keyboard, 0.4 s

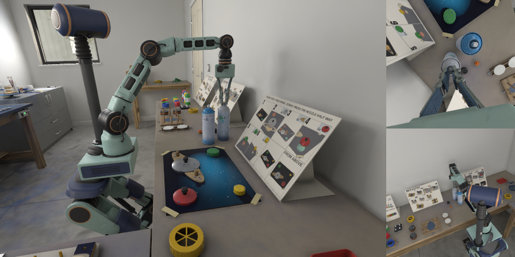R 156 215 1016, 0 100 2, -99 0 15, 10. Base. Camera 1256, -1 34 94, 100 3 0

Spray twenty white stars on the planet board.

> d1 w4 k1 q11 x10
